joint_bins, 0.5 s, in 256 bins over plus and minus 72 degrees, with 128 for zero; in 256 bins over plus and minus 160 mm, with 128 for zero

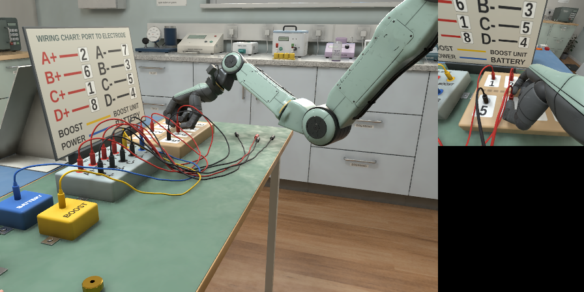R joints 26 28 89 31 -82 4, 723 -145 776, 13 49 -86, 97 -25 1, 7, tips 23 38 128, 24 75 130, 8 53 87, -13 48 78. Torso joints 463. Base. Camera 236 881 1084, 31 -90 -30, -94 -33 1

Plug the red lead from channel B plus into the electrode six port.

127 128 128 127 127 129 10 128 130 128 129 126 128 128 128 129 128 128 129 128 128 128 128
